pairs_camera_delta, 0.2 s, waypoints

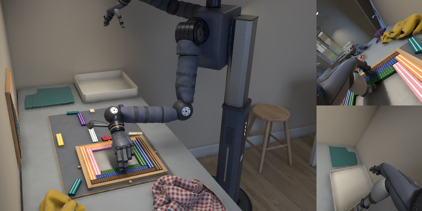R -248 -449 1936, -1 91 40, -88 -20 43, 96, tips 15 -12 123, 21 106 124, 4 106 125, -13 107 122, -28 104 102. L -144 238 1355, 12 99 9, -35 -4 94, 32, tips 15 -22 125, 24 -70 126, 7 -70 126, -10 -40 66, -21 -39 60. Base. Camera 804, 1 -91 -40

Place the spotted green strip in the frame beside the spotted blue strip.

R: position x=+0 y=+0 z=+0 | L: position x=-1 y=-6 z=+0 rotation rx=+0.2 ry=+0.1 rz=-0.2 grip=-2 thumb thumb_x=+0 thumb_y=-1 thumb_z=+0 index index_x=+0 index_y=+0 index_z=+0 middle middle_x=+0 middle_y=+0 middle_z=+0 ring ring_x=+0 ring_y=+0 ring_z=-1 little little_x=+0 little_y=+0 little_z=-1 | base forward=+0 left=+0 turn_left=+0.0
